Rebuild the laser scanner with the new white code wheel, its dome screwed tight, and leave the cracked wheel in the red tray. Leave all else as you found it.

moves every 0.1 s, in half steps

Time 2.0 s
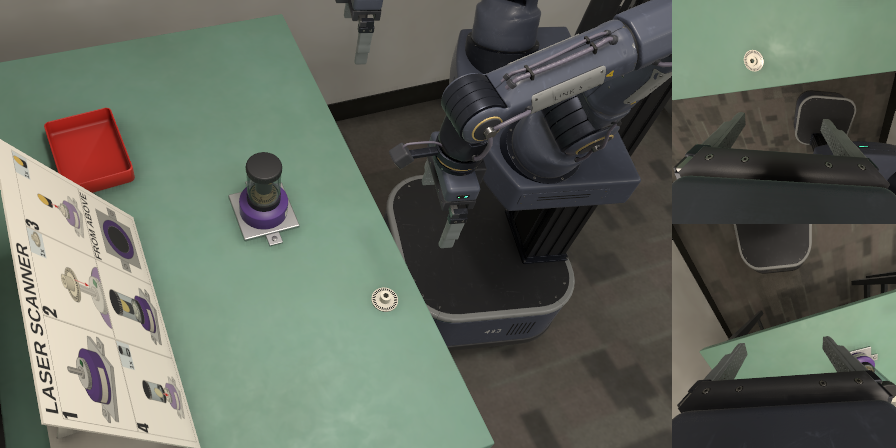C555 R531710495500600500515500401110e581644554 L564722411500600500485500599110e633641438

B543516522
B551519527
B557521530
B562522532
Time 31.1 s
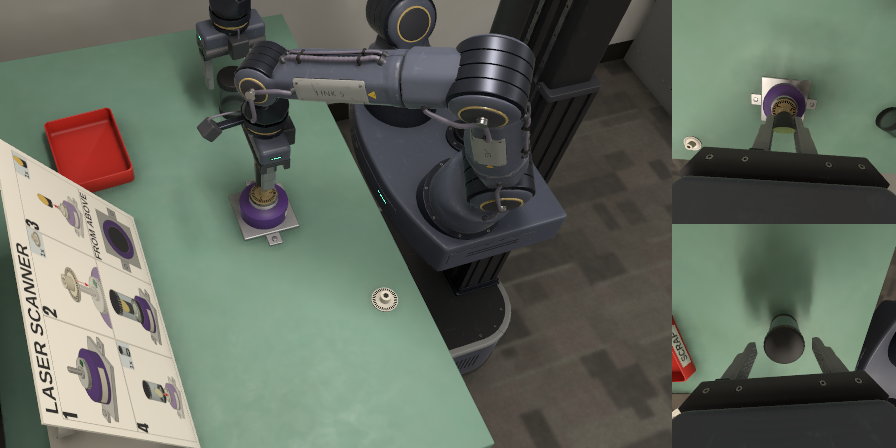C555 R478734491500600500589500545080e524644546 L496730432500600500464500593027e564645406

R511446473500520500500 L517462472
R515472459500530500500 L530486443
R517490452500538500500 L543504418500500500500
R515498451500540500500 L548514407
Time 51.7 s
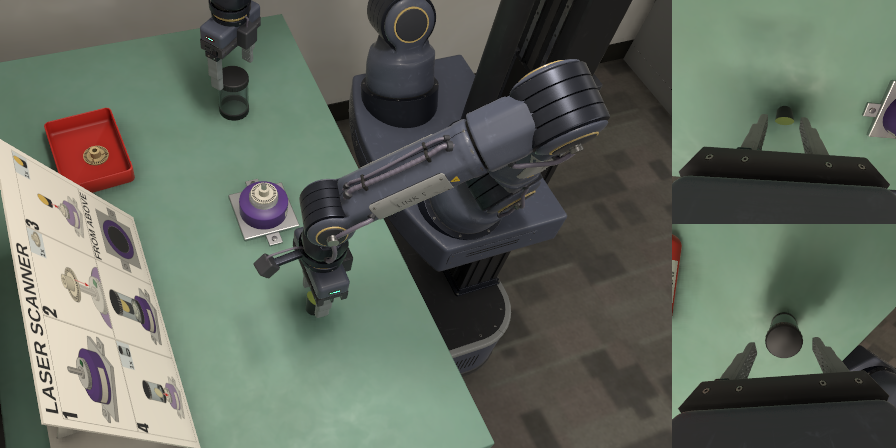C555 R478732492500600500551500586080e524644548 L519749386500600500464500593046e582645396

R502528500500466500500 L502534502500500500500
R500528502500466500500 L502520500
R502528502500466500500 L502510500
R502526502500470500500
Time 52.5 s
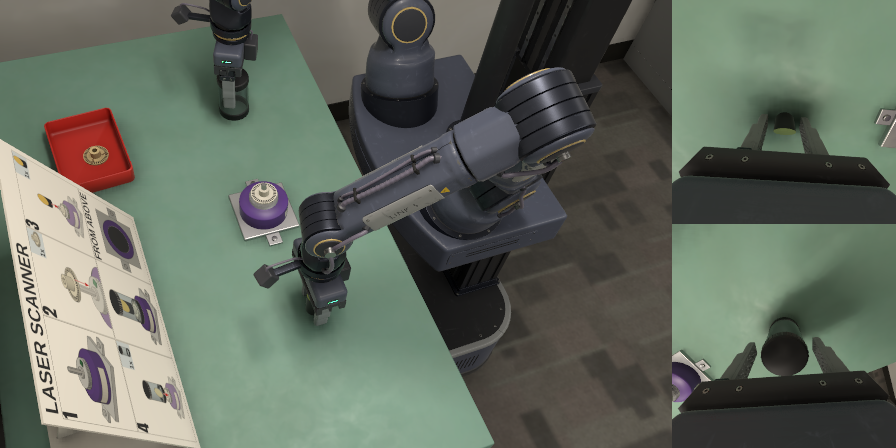C555 R478741492500600500500500600080e519647548 L519755386500600500464500593046e579646394

hold
hold
hold
R502500502500500500460 L500500500500500500460
R502500502500500500460 L500500500500500500460
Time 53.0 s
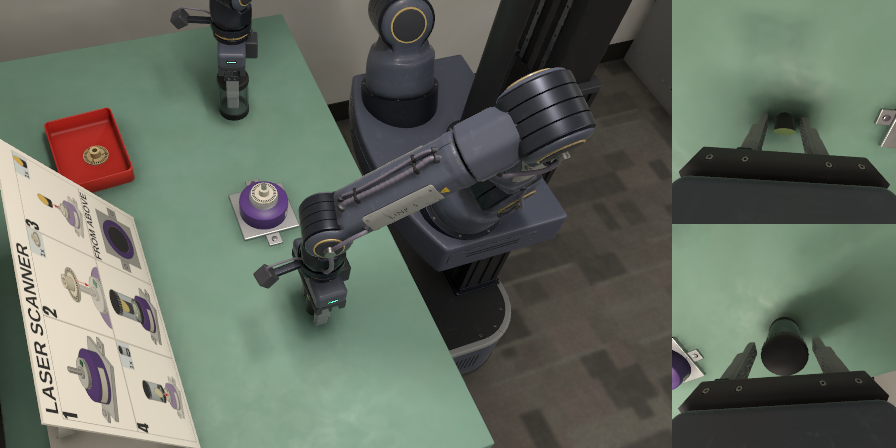C555 R478741492499600500492500600080e519647548 L519755386500600500464500593046e579646394

R502500502500500500460 L502500502500500500460
hold
R502498500500500500460 L502498502500500500464
R502498500500500500460
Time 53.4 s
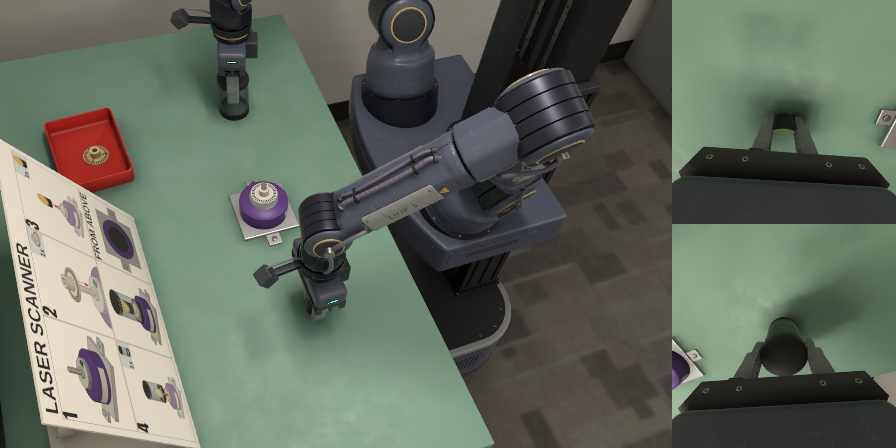C555 R478742492500600500492500600057e519647549 L519755386500600500464500593027e579646394

R502498500500500500490
R502498502500500500490
R502498502500500500490
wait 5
L502484500
L500466502
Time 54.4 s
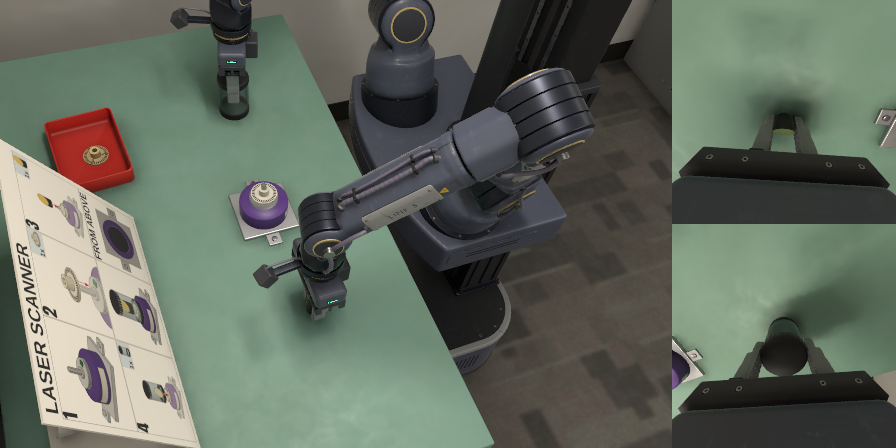C555 R478741492500600500491500600057e519647549 L519755386500600500464500593027e579646394

L494440513
L487424531
L474424555
L463436578
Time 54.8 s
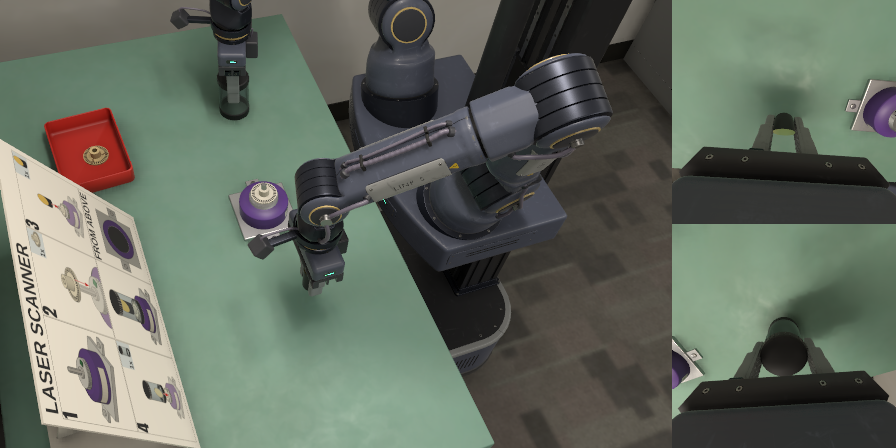C555 R478741492500600500491500600057e519647549 L516741392500600500464500593027e584644398

L456450590
L453456597e468504502
L453466597
L453470601
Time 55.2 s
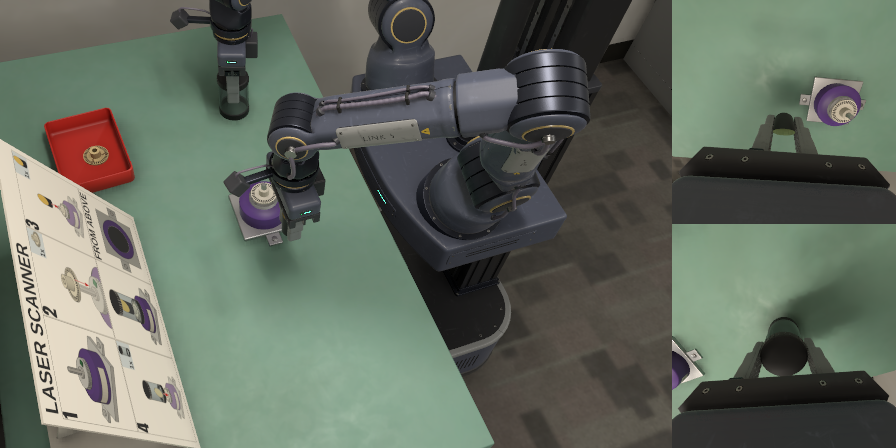C555 R478742492500600500491500600057e519647549 L506731411500600500464500593027e578644400

L453480599
L455492594
L466506571
L479516548
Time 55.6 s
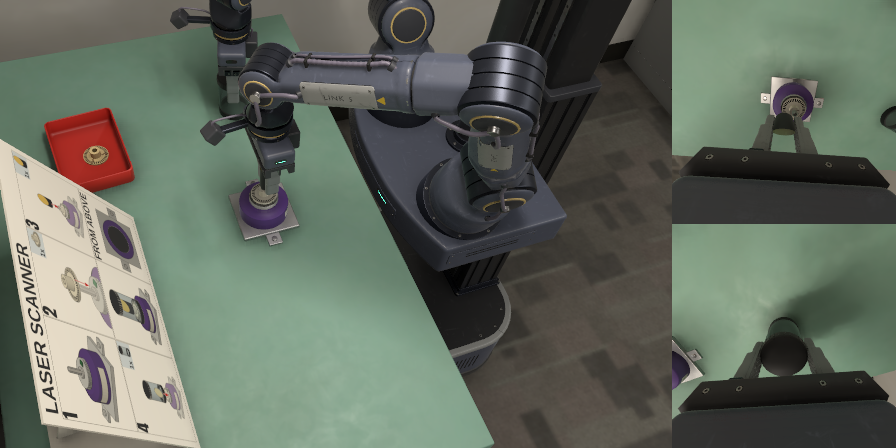C555 R478742492500600500491500600057e519647549 L497730429501600500464501593027e566646403

L492518521
L499516508
L502510500
L502506498
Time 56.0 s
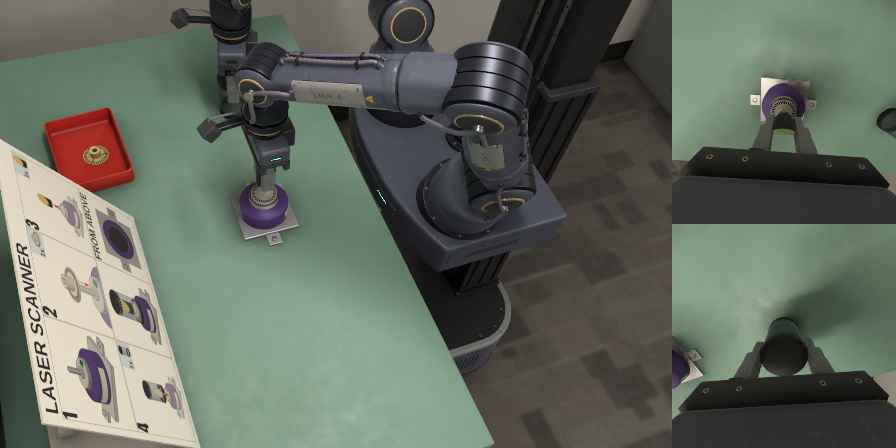C555 R478741492500600500491500600057e519647549 L496733432500600500464500593027e563646404

hold
L502500500
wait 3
L502500498
L502504498
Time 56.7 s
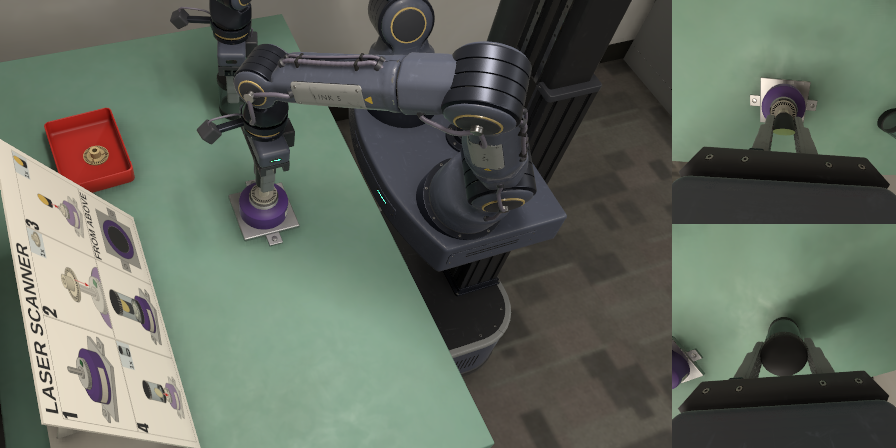C555 R478742492500600500491500600057e519647549 L496734432500600500464500593027e563646404

L502508500
L502510500
L502510500
L502510500
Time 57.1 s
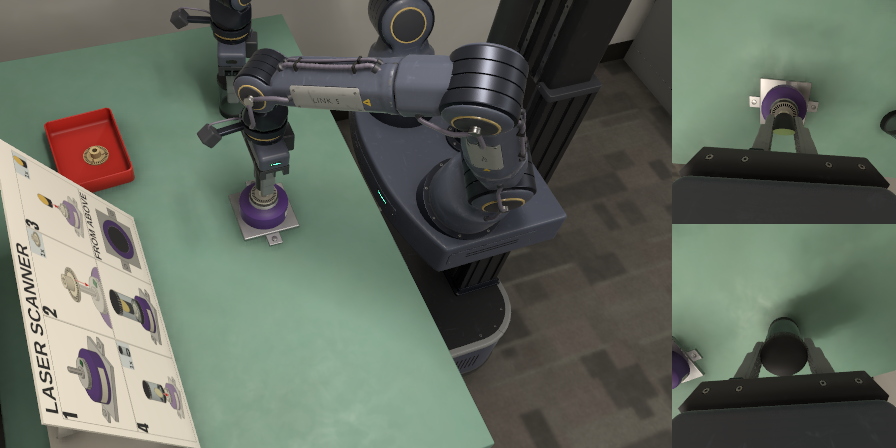C555 R478742492500600500491500600057e519647549 L496736432500600500464500593027e562647404

L502510500
L502510500
hold
hold
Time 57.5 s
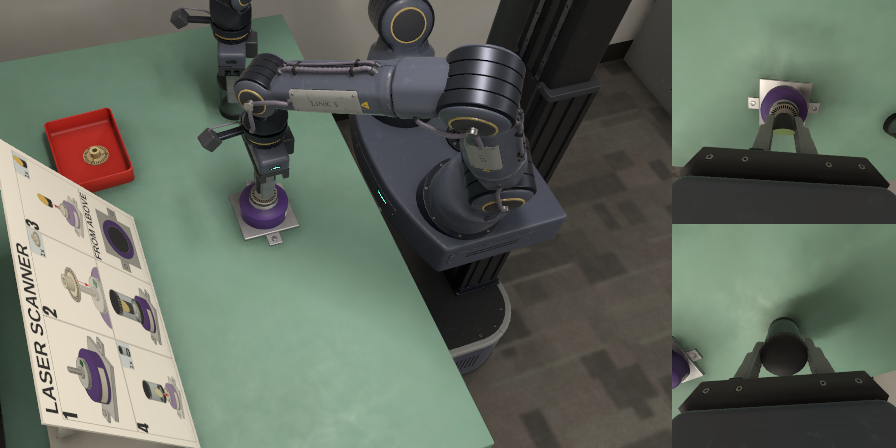C555 R478742492500600500491500600057e519647549 L496738432500600500464500593027e561647404

hold
L502500500500500500517
hold
hold
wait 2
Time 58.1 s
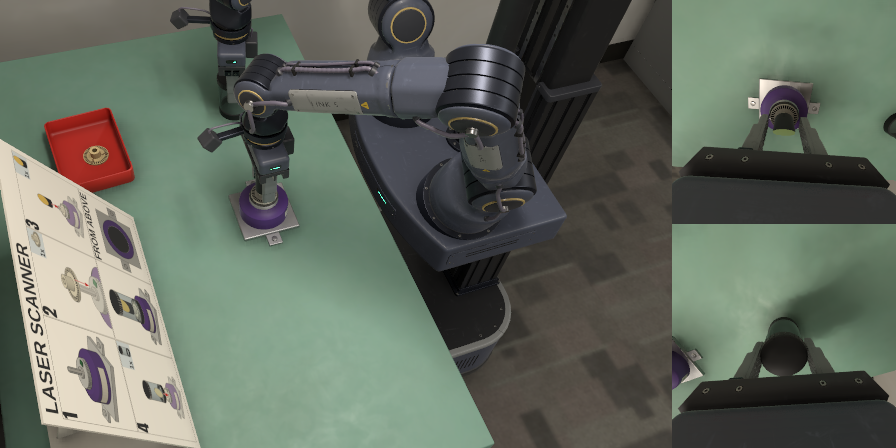C555 R478742492500600500491500600057e519647549 L496738432500600500464500593044e561647404

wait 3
R502484498 L502484500500500502526
R503466494500498500500 L502468500
R509444473500490500500 L504438498
R516432449500480500500 L507420489
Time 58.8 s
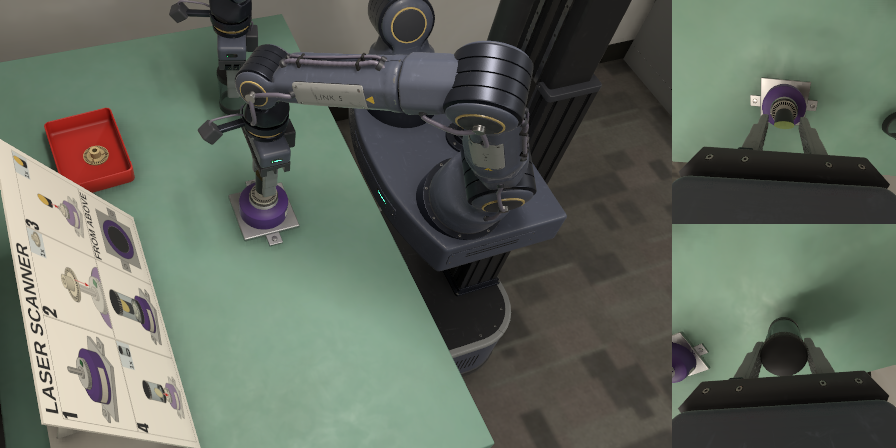C555 R478735490500600500489500599057e521646549 L496731432499600500464500593049e564646404

R524430426500472500500 L527434459
R528434413500464500500 L548460429
R531438405500462500500 L562478408
R531440405500462500500 L565484407
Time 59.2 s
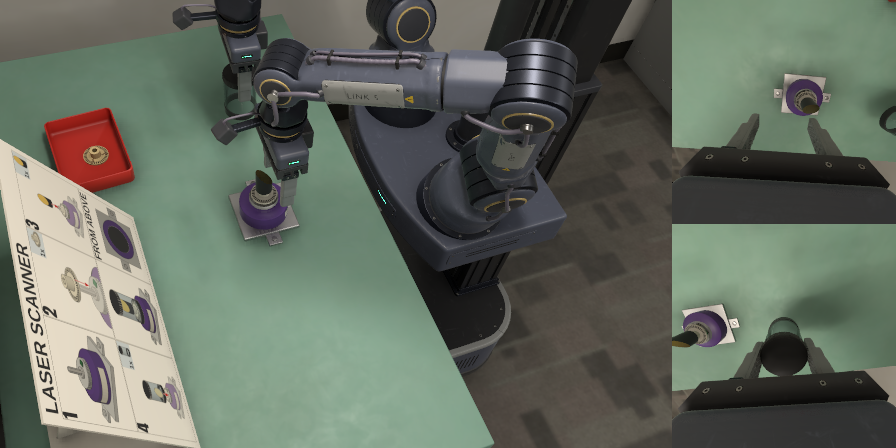C555 R483722474500600500466500594057e517646542 L504721420499600500464500593070e578643402

R531438403500462500500 L565486405
R531442403498462500500 L563486406
R533452399498470500500 L562484408
R533464397500478500500 L562484408
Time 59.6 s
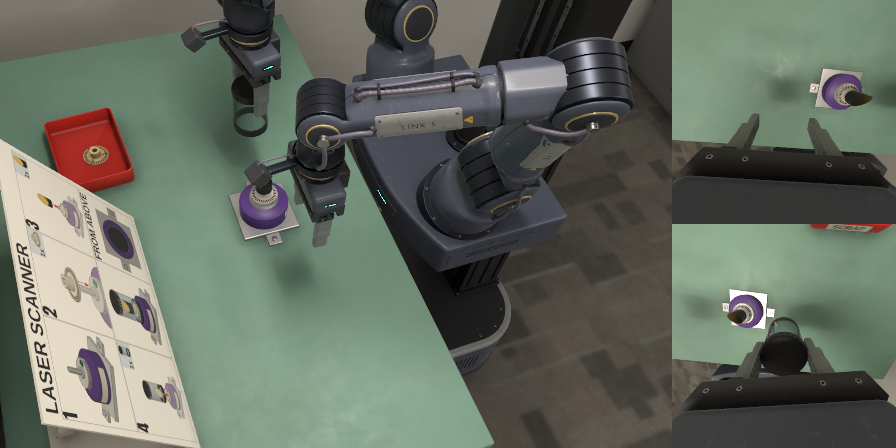C555 R489711453500600500444500583057e510649529 L516719400499600500464499593070e593641403

R534480391500486500500 L560486410
R531500399 L553488421
R524536428 L541490440
R514568463 L528492461
